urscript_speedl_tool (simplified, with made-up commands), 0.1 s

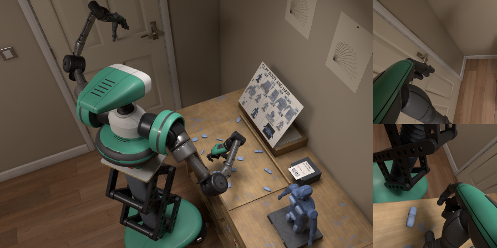R 42 1561 1110, 0 100 -9, -96 3 28, 35, tips 15 12 111, 15 81 112, 6 44 75, -10 40 66, -22 39 59. L -437 1004 1579, 0 100 0, -47 0 -88, 96, tips 15 12 123, 21 -106 124, 4 -106 125, -13 -107 122, -28 -104 102. Base. Camera 1633, -6 74 67, 100 9 0

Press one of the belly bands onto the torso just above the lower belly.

right: speedl(in_tool([0.064, 0.007, 0.084, -0.02, -0.21, -0.69]), a=5)
right: rq_move(163)
right: set_thumb([0.000, 0.000, 0.000])
right: set_index([0.000, 0.000, 0.000])
right: set_middle([0.000, 0.000, 0.000])
right: set_ring([0.000, 0.000, 0.000])
right: set_little([0.000, 0.000, 0.000])
left: speedl(in_tool([0.000, 0.000, 0.000, 0.00, 0.00, 0.00]), a=5)
left: rq_move(0)
left: set_thumb([0.000, 0.000, 0.000])
left: set_index([0.000, 0.000, 0.000])
left: set_middle([0.000, 0.000, 0.000])
left: set_ring([0.000, 0.000, 0.000])
left: set_little([0.000, 0.000, 0.000])
set_base([0.000, 0.000, 0.00])
